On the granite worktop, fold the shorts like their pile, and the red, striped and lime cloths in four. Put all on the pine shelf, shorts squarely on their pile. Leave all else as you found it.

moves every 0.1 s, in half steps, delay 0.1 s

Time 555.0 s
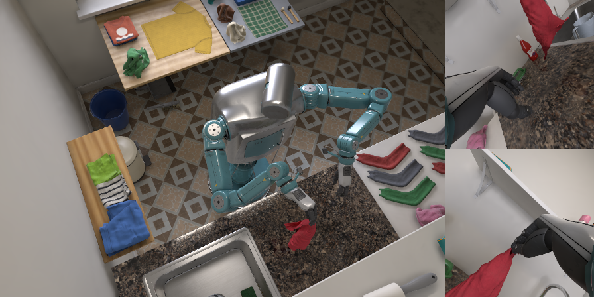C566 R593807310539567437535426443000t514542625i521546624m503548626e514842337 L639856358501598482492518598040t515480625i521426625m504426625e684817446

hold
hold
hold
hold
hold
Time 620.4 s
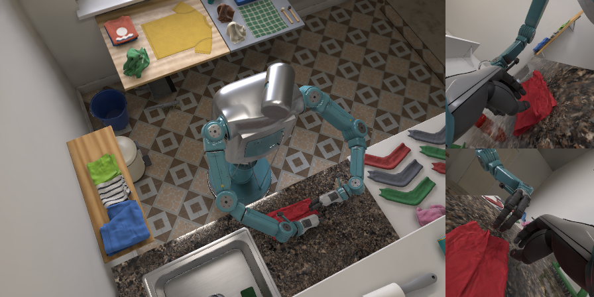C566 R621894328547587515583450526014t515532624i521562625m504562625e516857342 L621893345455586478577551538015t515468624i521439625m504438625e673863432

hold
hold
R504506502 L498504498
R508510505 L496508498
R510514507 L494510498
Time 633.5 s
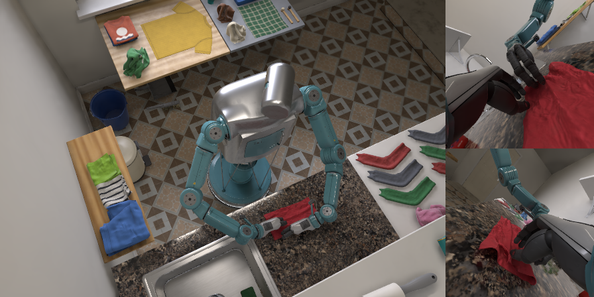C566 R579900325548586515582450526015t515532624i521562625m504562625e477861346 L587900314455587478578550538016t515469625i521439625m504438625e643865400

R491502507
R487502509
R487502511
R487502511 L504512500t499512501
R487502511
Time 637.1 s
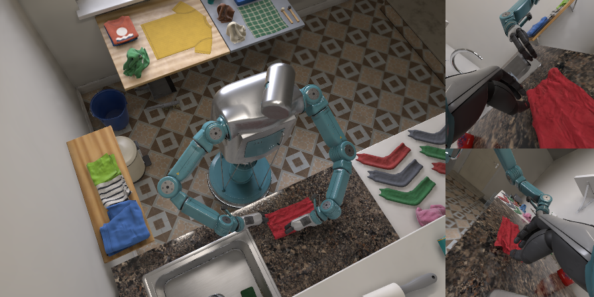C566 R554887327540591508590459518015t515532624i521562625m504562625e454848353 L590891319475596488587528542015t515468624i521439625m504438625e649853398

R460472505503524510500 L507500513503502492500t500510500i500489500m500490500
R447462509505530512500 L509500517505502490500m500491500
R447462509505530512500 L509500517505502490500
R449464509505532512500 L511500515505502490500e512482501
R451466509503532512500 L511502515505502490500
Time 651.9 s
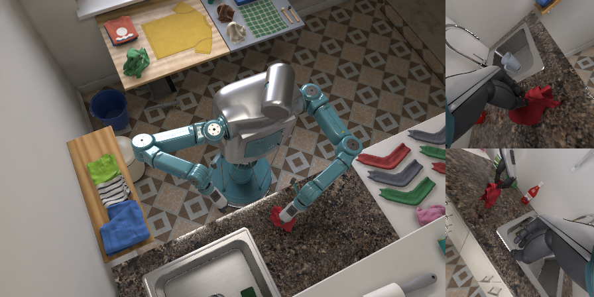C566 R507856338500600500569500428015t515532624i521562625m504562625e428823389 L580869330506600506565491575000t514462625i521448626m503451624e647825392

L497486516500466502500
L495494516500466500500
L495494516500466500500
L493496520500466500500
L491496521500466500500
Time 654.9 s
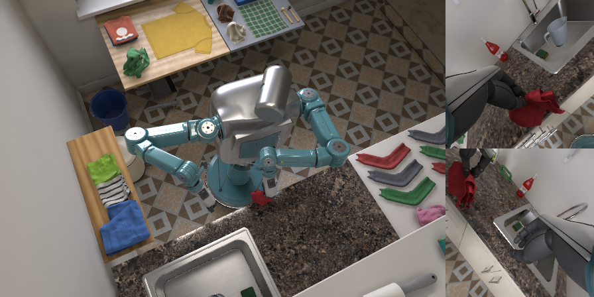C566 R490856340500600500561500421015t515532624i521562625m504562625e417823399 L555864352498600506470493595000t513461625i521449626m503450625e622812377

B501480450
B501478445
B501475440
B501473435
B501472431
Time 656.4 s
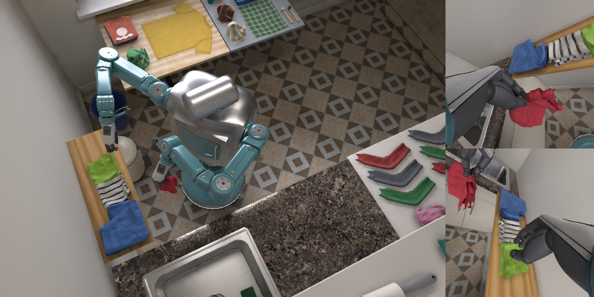C566 R382856415500600500483500401015t515532624i521562625m504562625e377823509 L435864375503600506550493586000t513461625i521448626m503450625e499812343

B501467420
B501468422
B500470425
B500471428
B501472432
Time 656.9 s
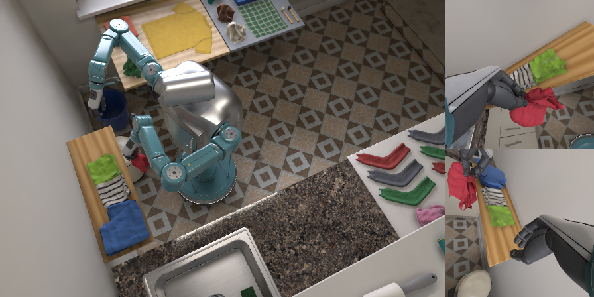C566 R364856459500600500455500411015t515532624i521562625m504562625e386823551 L403864405505600505573493568000t513461625i521448626m503450625e454812356

B501474436
B501477441
B501479447
B501481453
B501483458
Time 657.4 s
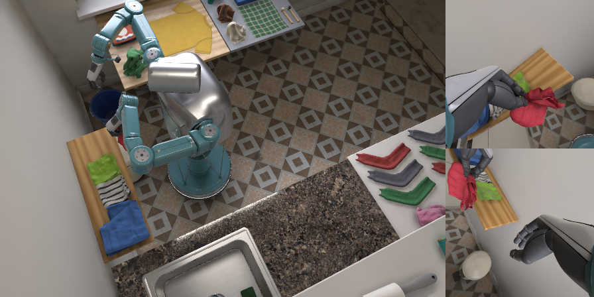C566 R359856493500600500437500422015t515532624i521562625m504562625e400823578 L385864433506600503586493551000t513461625i521448626m503450625e425812374

B501485464
B501488470
B501491477
B501494484
B500496491
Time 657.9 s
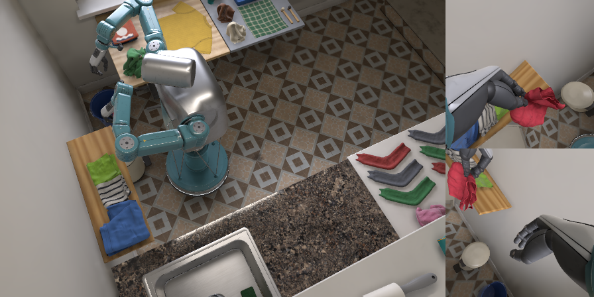C566 R359856511500600500429500430015t515532624i521562625m504562625e409823591 L379864447506600503591493542000t513461625i521448626m503450625e412812384

hold
hold
hold
hold
hold
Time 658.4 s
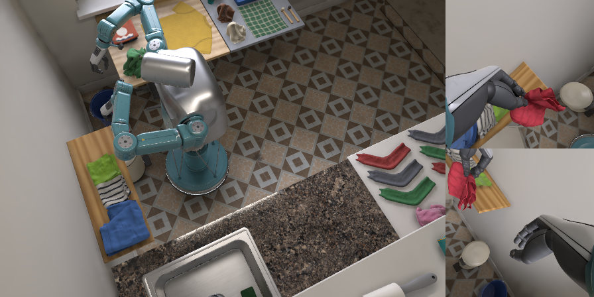C566 R359856511500600500429500430015t515532624i521562625m504562625e409823591 L379864448506600503591493541000t513461625i521448626m503450625e412812385

hold
hold
hold
hold
hold
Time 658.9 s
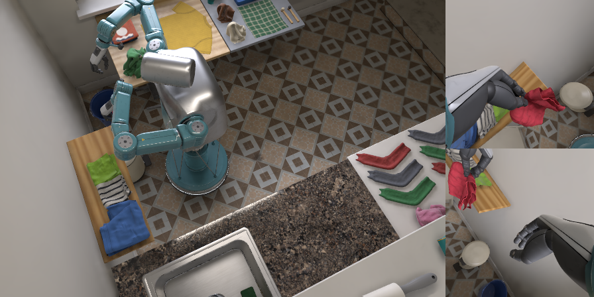C566 R359856511500600500429500430015t515532624i521562625m504562625e409823591 L379864448506600503591493541000t513461625i521448626m503450625e412812385

hold
hold
hold
hold
hold
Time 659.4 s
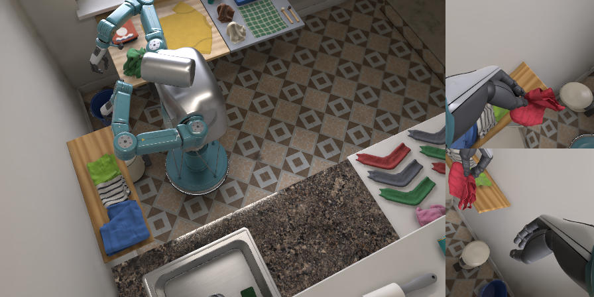C566 R359856511500600500429500430015t515532624i521562625m504562625e409823591 L379864448506600503591493541000t513461625i521448626m503450625e412812385

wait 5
L507512486
L512526471
L514536465
L512540471500498498500
L505544482
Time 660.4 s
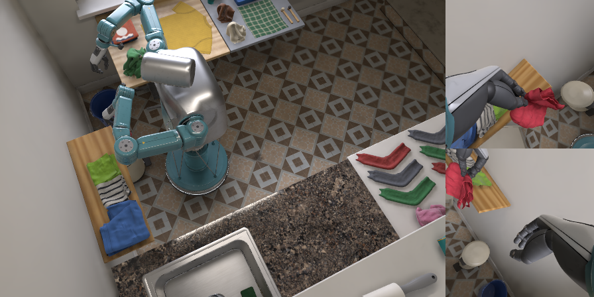C566 R359856511500600500429500430015t515532624i521562625m504562625e409823591 L381869444506600503591493541000t513461625i521448626m503450625e413814380

L499548492
L494550496500500498500
L490550495502500498500
L480544493502500496500
L473540488502500494500
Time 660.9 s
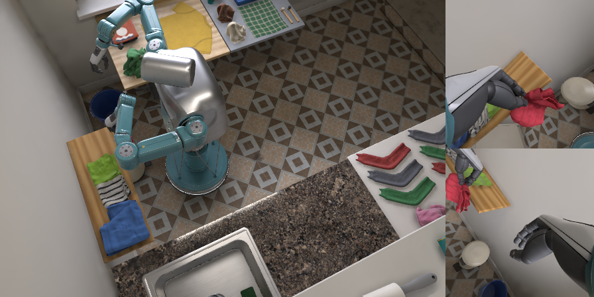C566 R359856511500600500429500430015t515532624i521562625m504562625e409823591 L380882441508600504590491542000t513461625i521448626m503450625e413823378

L465532484505500492500e505514488
L461526479505500492500
L457520479505500492500
L455518479502500494500
L453512479502500494500
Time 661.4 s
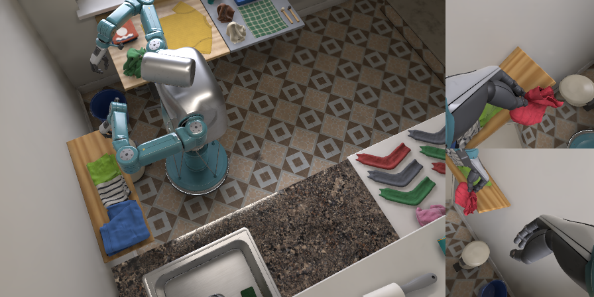C566 R359856511500600500429500430015t515532624i521562625m504562625e409823591 L372889437514599507590484542000t513461625i521448626m503450625e414826376

L453510479502500494500
L453508479504500494500
L453508479504500494500
L453508479502500494500
L455508479502500496500e493502512
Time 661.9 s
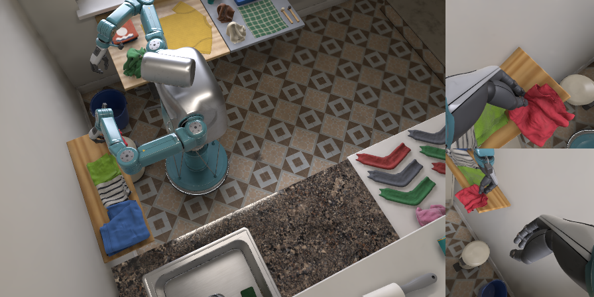C566 R359856511500600500429500430015t515532624i521562625m504562625e409823591 L359892431521597510588477541000t513461625i521448626m503450625e413830377

L455508479502500498500
L453506477502500498500
L453506479
L455508479500500498500
L455508479500500498500
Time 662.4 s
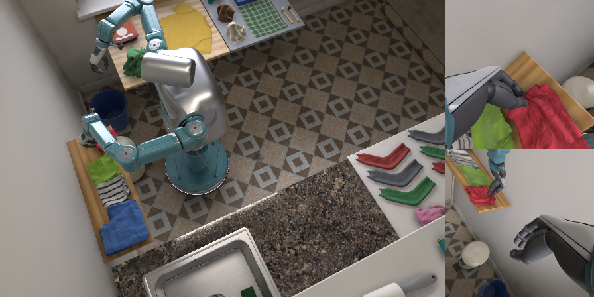C566 R359856511500600500429500430015t515532624i521562625m504562625e409823591 L347894425523597511588474541000t513461625i521448626m503450625e411832381

L457506481500500498500
L473502488
L490500495
hold
hold
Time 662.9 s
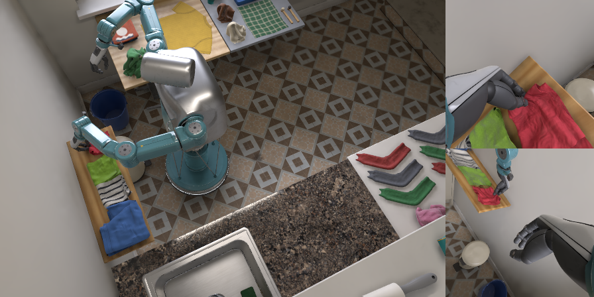C566 R359856511500600500429500430015t515532624i521562625m504562625e409823591 L340895422525596511587473541000t513461625i521448626m503450625e410833385

L500498500t505470487
L500496500t504479491i499512495m501502498
L502494500500500502500t502498497i500495499m501489500
L502494500t502514499i500480501m501483500
L502494500t502518500i500481499m500481501
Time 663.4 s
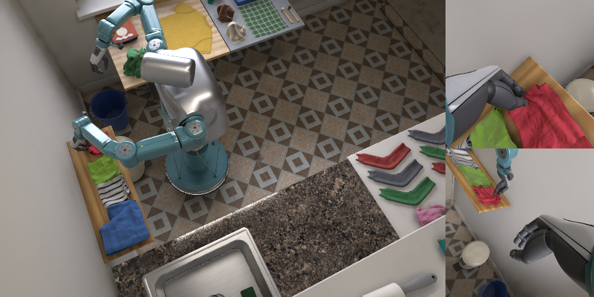C566 R359856511500600500429500430015t515532624i521562625m504562625e409823591 L340894422524596511587473541000t513460624i521447626m504447624e410833384

L502494502500500502500t501517501i500485499m500487501
L502488502498500504500t500507500i500496499m500494500
L504484500498500506500m500499500
L504480500498502506500
L504482502498500506500e503482492
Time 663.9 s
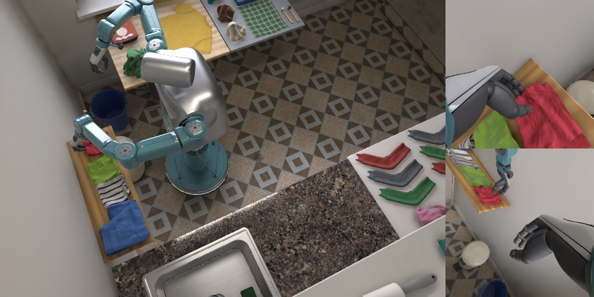C566 R359856511500600500429500430015t515532624i521562625m504562625e409823591 L341891422521597510588477541034t515478624i521429625m504429625e411830382

L504482502498500506500
L504482502
L502488500
L500496500500500500500
hold
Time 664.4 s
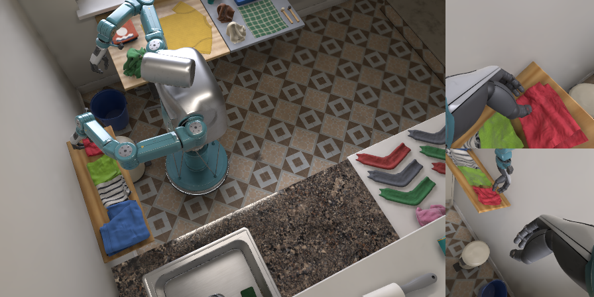C566 R359856511500600500429500430015t515532624i521562625m504562625e409823591 L341887423518598509589480541034t515478624i521429625m504429625e411828381

hold
hold
hold
L500500502
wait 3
L514474501495502508500
L528450504493502516500
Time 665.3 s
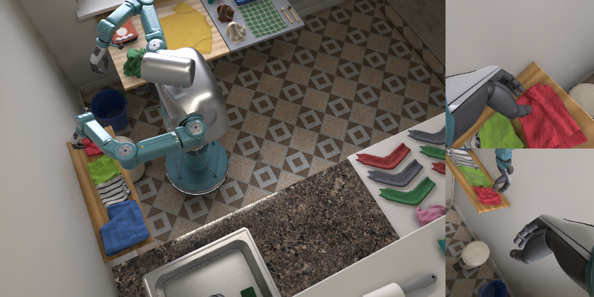C566 R359856511500600500429500430015t515532624i521562625m504562625e409823591 L342887423517598508589481541034t515478624i521429625m504429625e412827380

L542440503493502518500
L550448501493504514500
L556456498495504510500
L559462494496502506500e526466464
L563466490498502504500
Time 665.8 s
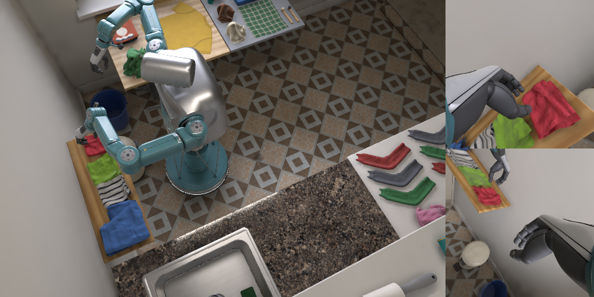C566 R359856511500600500429500430015t515532624i521562625m504562625e409823591 L353874423504600502592495539034t515478624i521429625m504429625e418818370

L565472486498502504500
L565476484498502504500
L563476484498502502500
L565476484498502502500
L561480484
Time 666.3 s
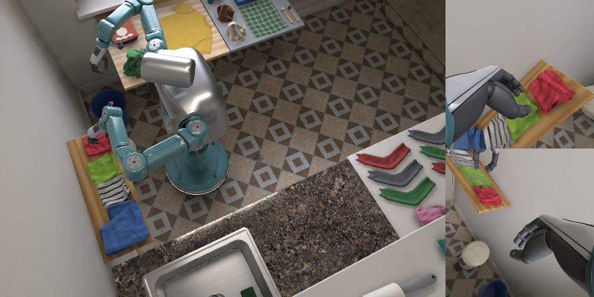C566 R359856511500600500429500430015t515532624i521562625m504562625e409823591 L370866419500600500593500537034t515478624i521429625m504429625e426813361

L539488489500502500500
L514496497
hold
hold
hold
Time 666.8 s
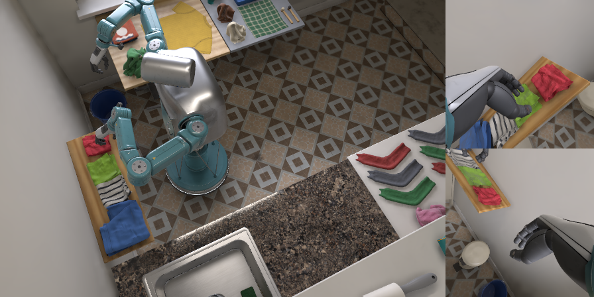C566 R359856511500600500429500430015t515532624i521562625m504562625e409823591 L376864417500600500593500536034t515478624i521429625m504429625e428812358

L475512508e487498515
L453524517500500498500
L440530522500500496500
L439530520502500496500
L441528520502500496500
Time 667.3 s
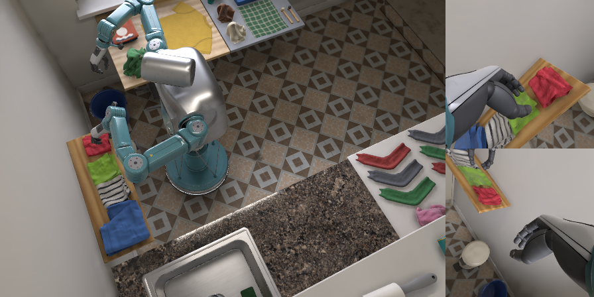C566 R359856512500600500429500430015t515532624i521562625m504562625e409823591 L367869421502600500593498536034t515478624i521429625m504429625e422815365

L443530520502500496500
L443532520502500496500
L445536518502500496500
L447540517
L451544515
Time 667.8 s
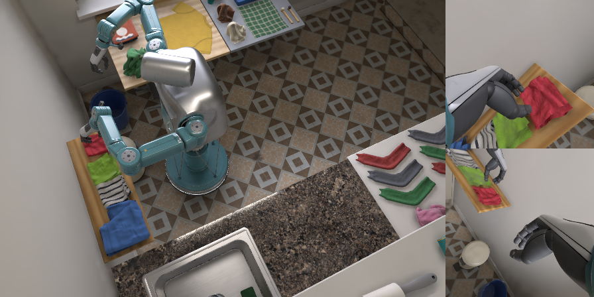C566 R359856511500600500429500430015t515532624i521562625m504562625e409823591 L352877426507600502593493536034t515478624i521429625m504429625e415821375

L457548515
L463550512
L478532507e491512519
L492512501e495500508
hold
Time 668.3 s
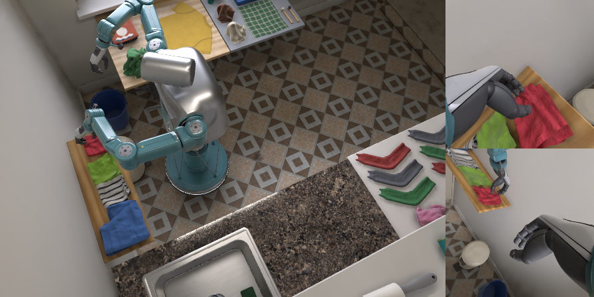C566 R359856511500600500429500430015t515532624i521562625m504562625e409823591 L343888429507600502593493536034t515478624i521429625m504429625e411827381

hold
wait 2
L500502500
L500506500
L500510500
L500512502
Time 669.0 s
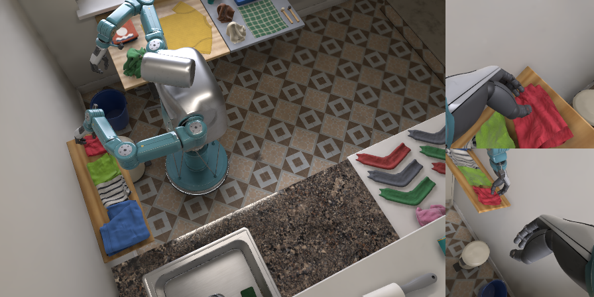C566 R359856511500600500429500430015t515532624i521562625m504562625e409823591 L343888429506600502593493536034t515478624i521429625m504429625e411827381

L500512502
L500512500
L500512500
L500512500
L500512500
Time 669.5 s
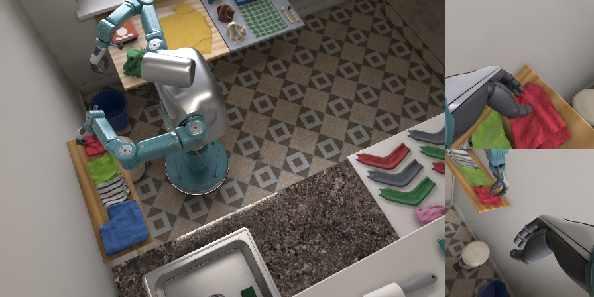C566 R359856511500600500429500430015t515532624i521562625m504562625e409823591 L343891429506600502593493536034t515478624i521429625m504429625e411829381

L500512500500500498500
L500512500
L500512500
L500512500
L502512500
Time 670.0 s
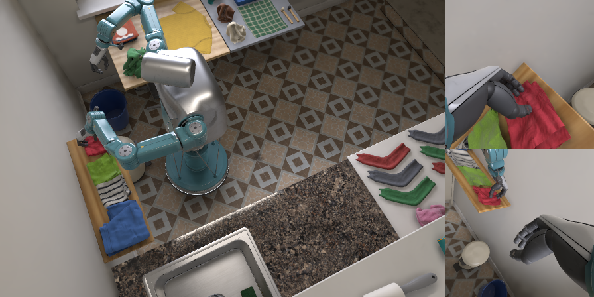C566 R359856511500600500429500430015t515532624i521562625m504562625e409823591 L343894429507600502593493536034t515478624i521429625m504429625e411831382

L502512500
L500512500
hold
hold
L500500500
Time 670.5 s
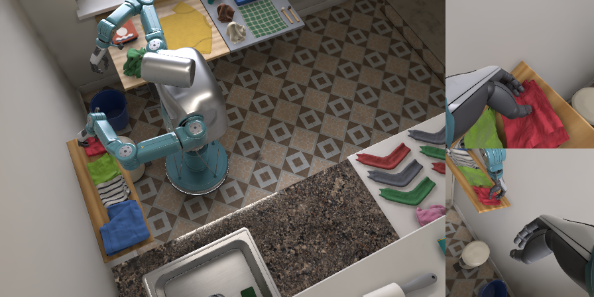C566 R359856511500600500429500430015t515532624i521562625m504562625e409823591 L344897429507600502593493536033t515478624i521430625m504430625e411832382

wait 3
Li501499501
Lm500499501
Rt500495500i500505500m500505500 L500494500t500505500i501493500m500493500
Rt500489500i500511500m500511500 L500478500t500510500i500486500m500486500
Rt500485500i500515500m500516500 L500464500t500515500i500481499m500480499
Rt500483500i500517500m500517500 L500456500t500515501m500485500
Rt500482500i500517500m500517500 L502454500t500510500m500493500
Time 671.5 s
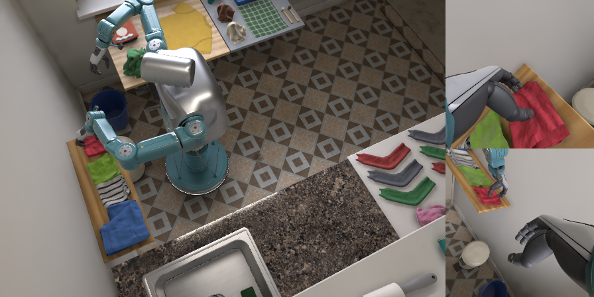C566 R359856511500600500429500430046t515517624i521578625m504578625e409823591 L344890429507600503593493536066t515492624i522411625m504410625e411829381

Rt500486500i500513500m500513500 L506450502500500502500t500505500i499498500
L516448505
L528446508
L535450510e509462489
L541452513
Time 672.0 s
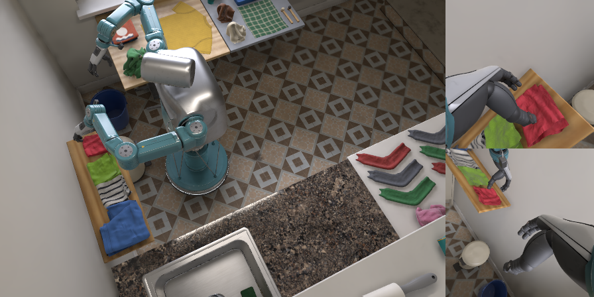C566 R359856511500600500429500430073t515503624i521590625m504591625e409823591 L349877430506600503593494536073t515497624i521409625m504409625e413821379

L545454515
L547454515
L547456515
L547458513500500498500
L549458513
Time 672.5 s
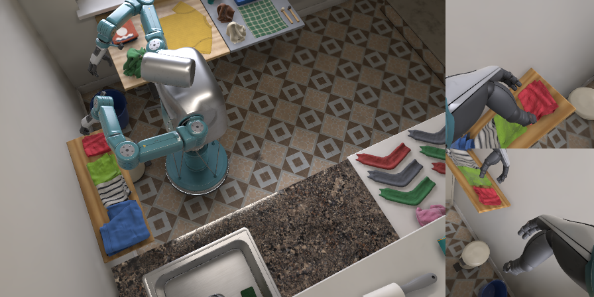C566 R359856511500600500429500430073t515503624i521590625m504591625e409823591 L361866434506600503593494536073t515497624i521409625m504409625e415814376

L549458513502500498500
L551460513502500496500
L551462511e510470499
L553464512500500496500e510470499
L555464514e510472499
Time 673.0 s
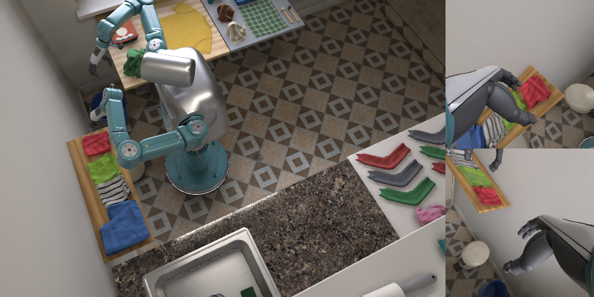C566 R359856511500600500429500430073t515503624i521590625m504591625e409822591 L374855437508600504593492536073t515497624i521409625m504409625e418807375

L555468512500500496500e510474499
L555468512e514464501
L547472509e520452501
L528486506500500498500e514466505
hold
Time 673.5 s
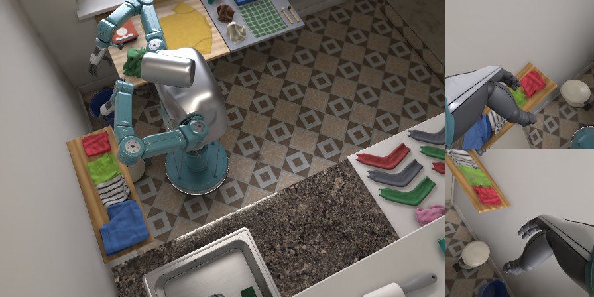C566 R359855512500600500429500430073t515503624i521590625m504591625e409823591 L386848440509600504593490536073t515497624i521409625m504409625e421798375

hold
hold
hold
hold
L500500500
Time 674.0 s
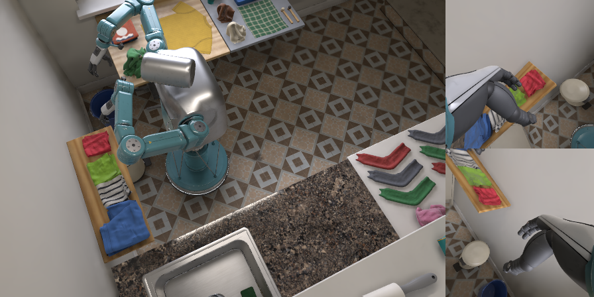C566 R359856511500600500429500430073t515503624i521590625m504591625e409823591 L386848440510599504593490536073t515497624i521409625m504409625e421798375

R500500502
hold
hold
hold
hold
hold
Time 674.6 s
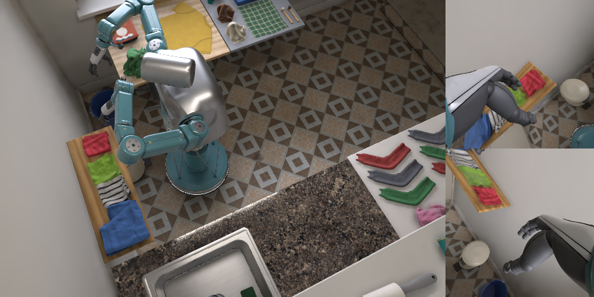C566 R359856512500600500429500430073t515503624i521590625m504591625e410823591 L386848440510599504593490536073t515497624i521409625m504409625e421798375

hold
hold
hold
hold
hold
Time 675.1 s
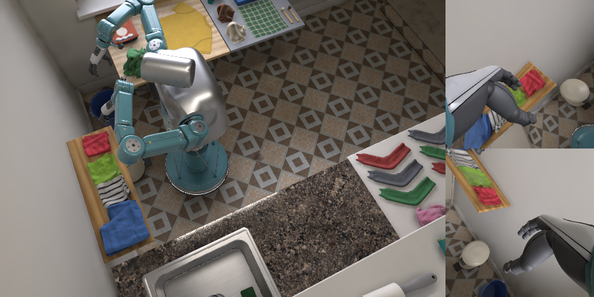C566 R359856512500600500429500430073t515503624i521590625m504591625e410823591 L386848440510599504593490536073t515497624i521409625m504409625e421798375

done
